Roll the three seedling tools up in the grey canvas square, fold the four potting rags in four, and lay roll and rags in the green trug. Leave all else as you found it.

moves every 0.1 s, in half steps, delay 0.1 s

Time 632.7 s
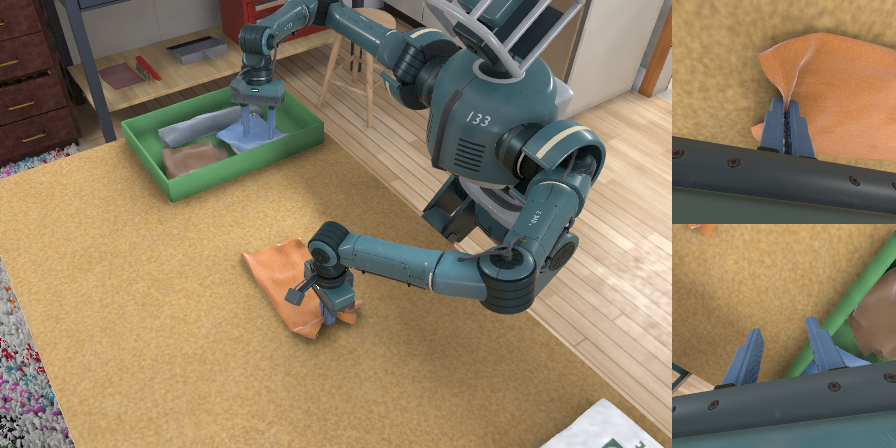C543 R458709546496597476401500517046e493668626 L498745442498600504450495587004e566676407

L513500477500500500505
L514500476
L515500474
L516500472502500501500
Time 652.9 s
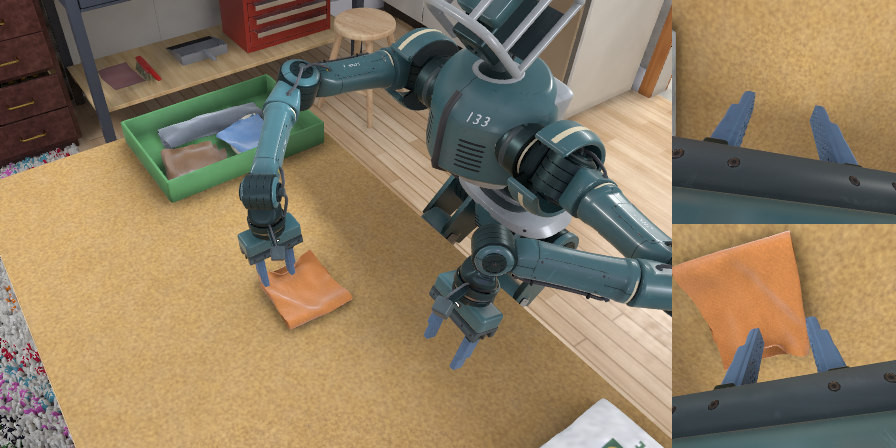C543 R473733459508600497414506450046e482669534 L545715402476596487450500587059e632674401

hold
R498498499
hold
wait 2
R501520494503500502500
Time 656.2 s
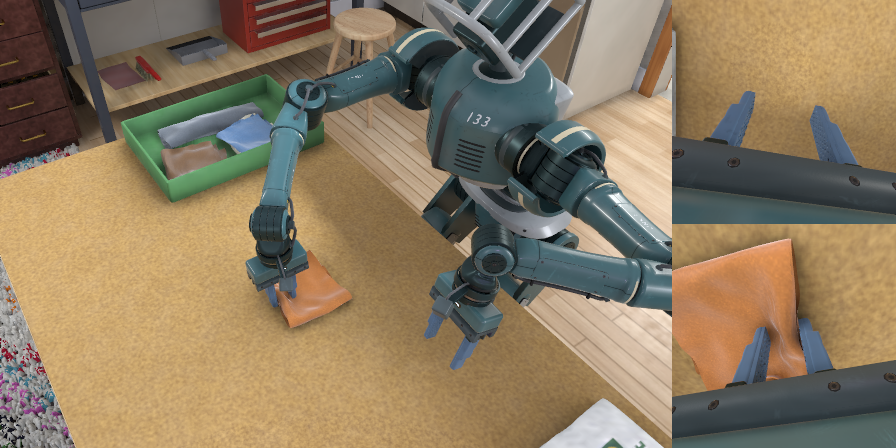C543 R475747457505600503413506450029e486676528 L545715403476596487450500587059e632674401

R502502501500500500497
R503502502
R503502502500500500497
hold
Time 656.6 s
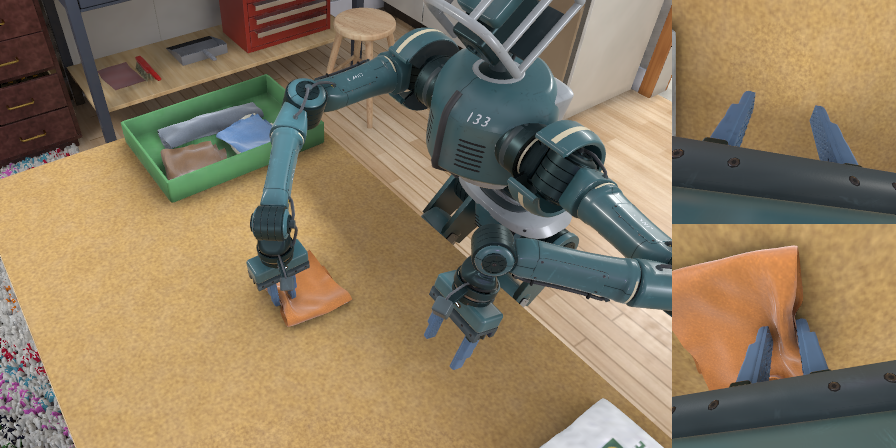C543 R476747457505600503413506450024e485676528 L545715403476596487450500587059e632674401

R502502501500500500497
R503502502
R503502502500500500497
hold
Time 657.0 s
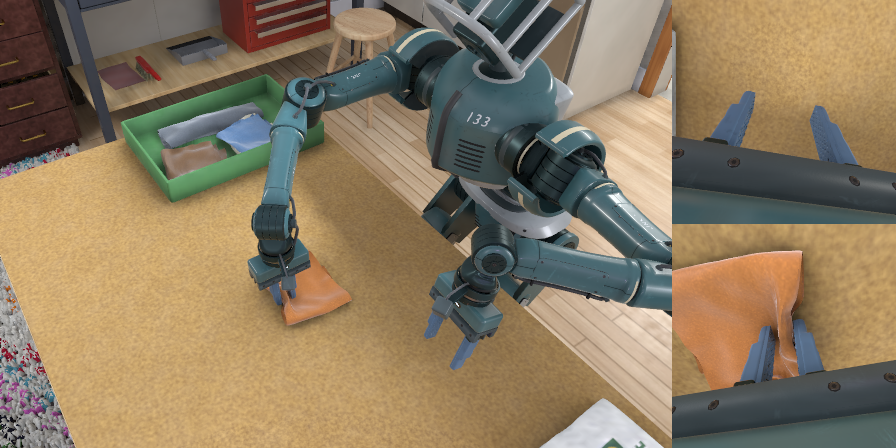C543 R476747457505600502414505450019e485676528 L545715403476596487450500587059e632674401

R503504502500500500497
hold
R502502504500500500497
hold
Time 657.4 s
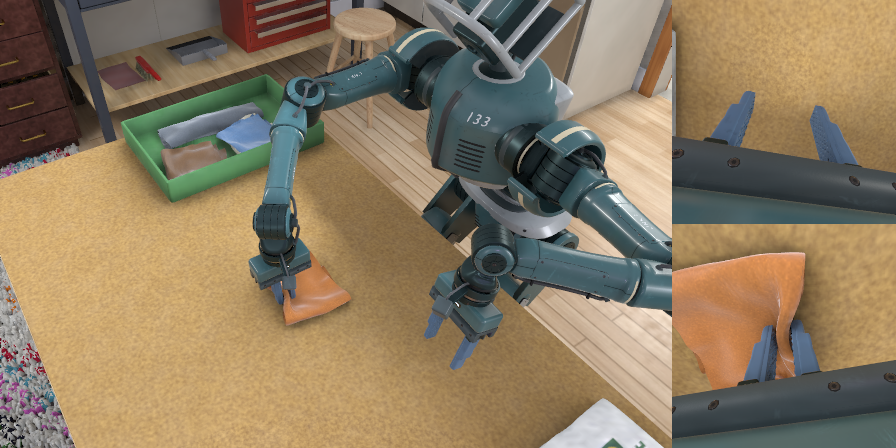C543 R476747457505600502413505450015e485676529 L545715403476596487450500587059e632674401

R502504501500500500497
R502504501
hold
hold
R502502501503500499495
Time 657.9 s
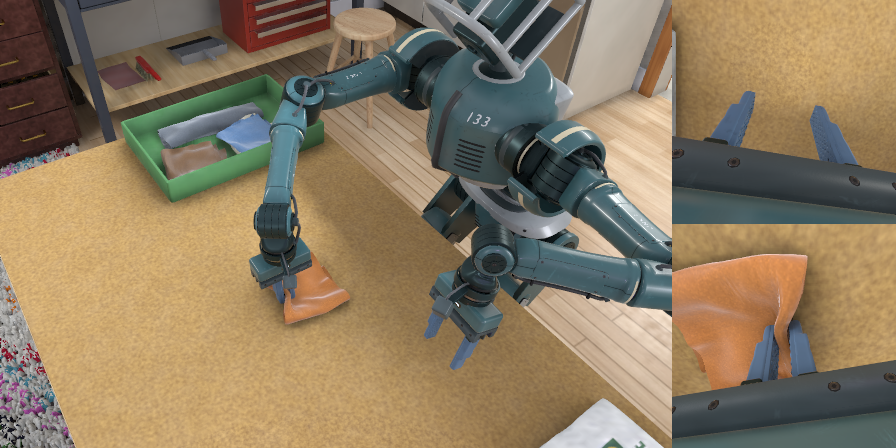C543 R477747458504600502413505450013e484675529 L545715403476596487450500587059e632674401

hold
R502502501500500500496
hold
R502502501500500500496
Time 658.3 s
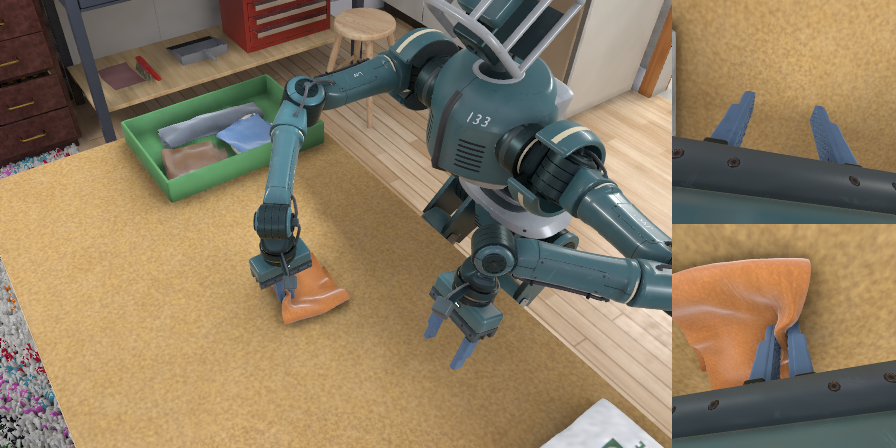C543 R477746458504600502413505450009e485675529 L545715403476596487450500587059e632674401

hold
hold
R502488504
R506472506499500502500
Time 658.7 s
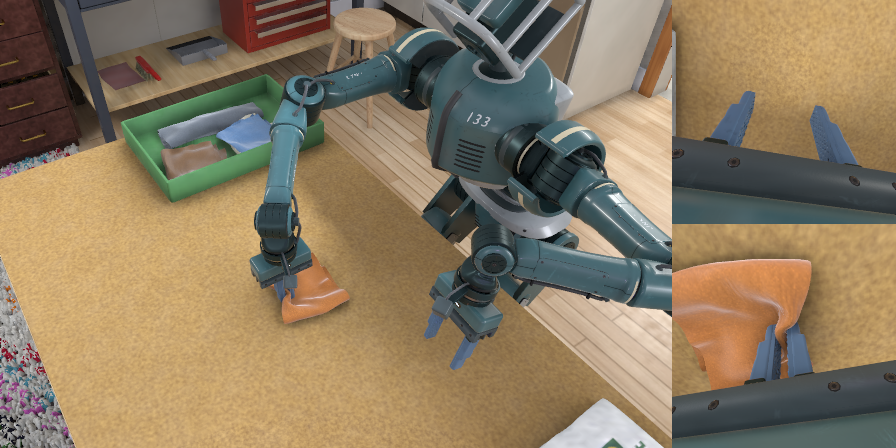C543 R477746458504600502413505450008e485675529 L545715403476596487450500587059e632674401

R508464507
R507464508499500502500
R505466507498500503497
R505466507e498466511
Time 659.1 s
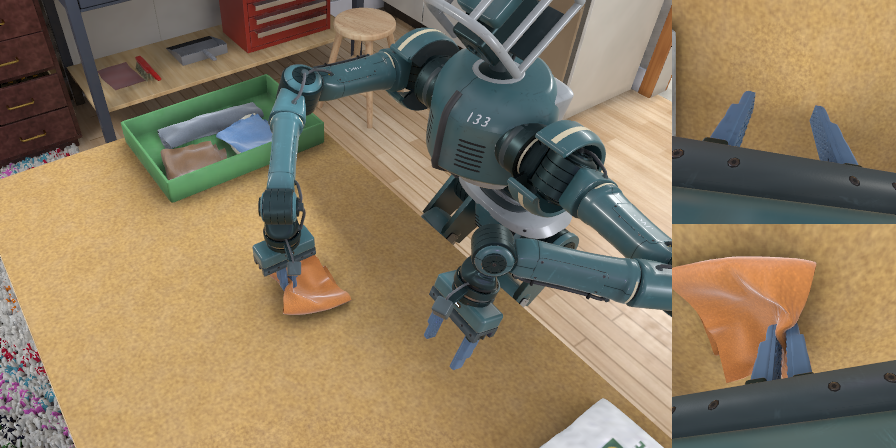C543 R478739459502600501413503450008e483670532 L545715402476596487450500587059e632674401

R506464506499500502500e500468507
R506466506499500502497e498476511
R502480504499500502500e498490508
hold
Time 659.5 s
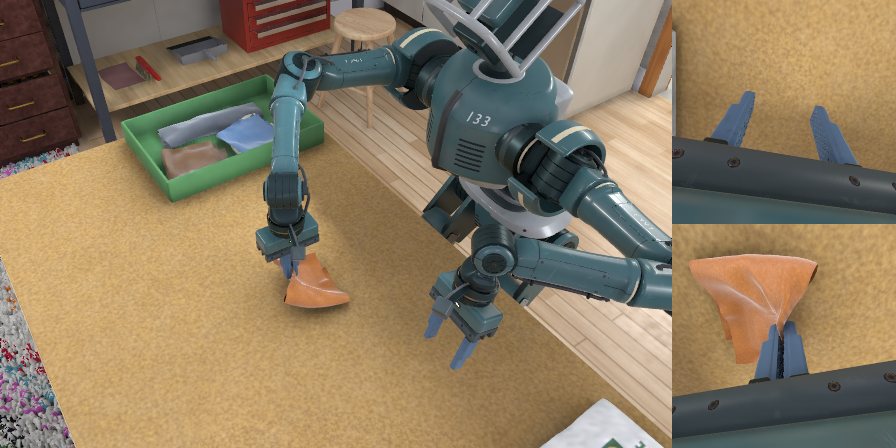C543 R479731461500600500413500450003e483664535 L545715403476596487450500587059e632673401

hold
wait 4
R500502500
hold
hold
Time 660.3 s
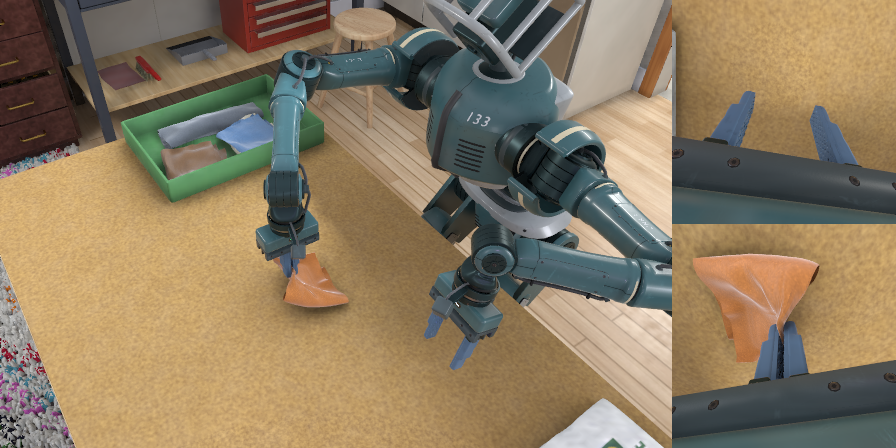C543 R479731461500600500413500450003e483664535 L545715403476596487450500587059e632673401

hold
R502496501
R512482507499500502500
R520464514
R522456517499500502500
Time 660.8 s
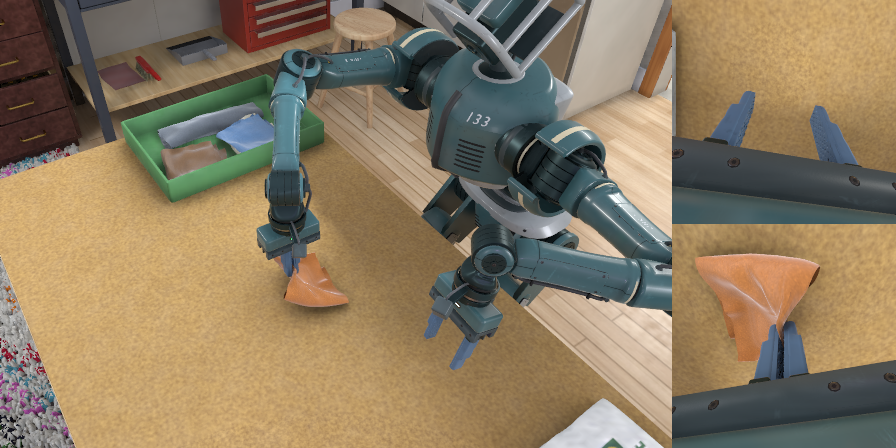C543 R481729462500600499413499450003e482661537 L545715402476596487450500587059e632673401

R520456518499500502500
R515460518
R511460518499500502500
R507458516
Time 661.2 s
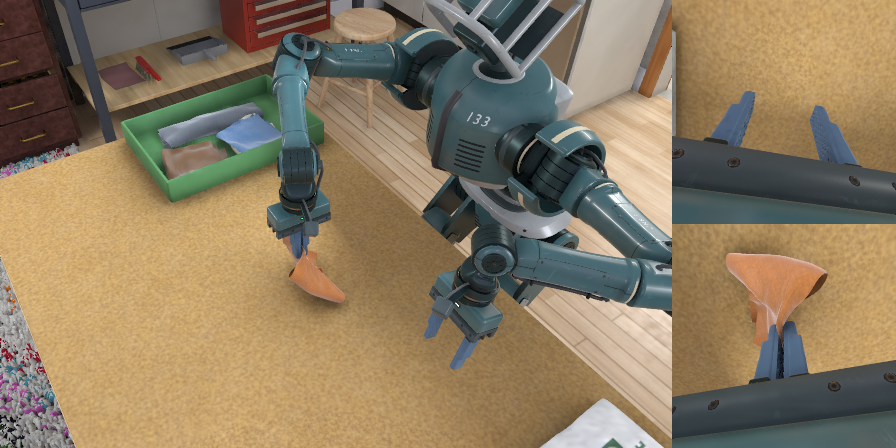C543 R485721465498600499413498450003e482657540 L545715403476596487450500587059e632673401

R501458514
R494460518
R489458524
R482456531
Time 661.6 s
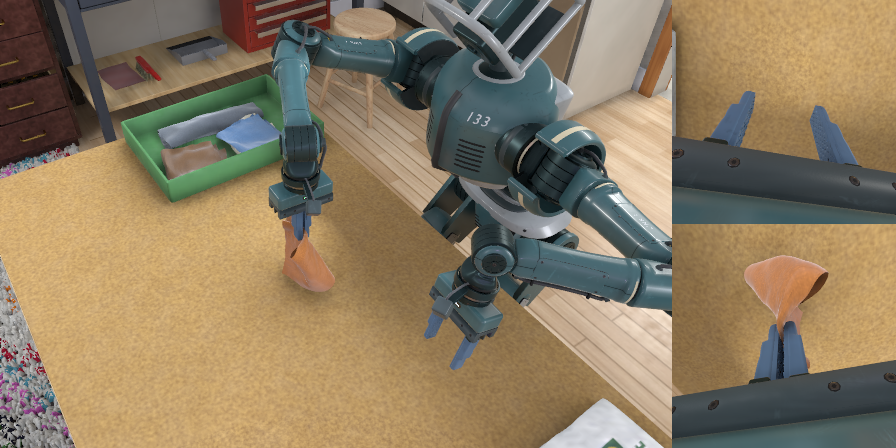C543 R485712469498600498413497450003e482652545 L545715402476596487450500587059e632673401

R477456540500498500500
R473458547
R471462550
R473470551502498501500e495484548
